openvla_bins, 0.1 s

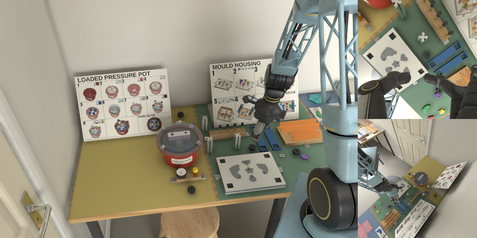R 325 61 1216, -5 74 67, 56 -54 63, 28, tips 0 -27 158, 30 125 157, 0 25 160, -30 122 159. Camera 974, -4 -77 -64

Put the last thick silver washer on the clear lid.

137 129 130 129 155 149 47 128 128 128 128 128 128 128 128 128 128 128 128
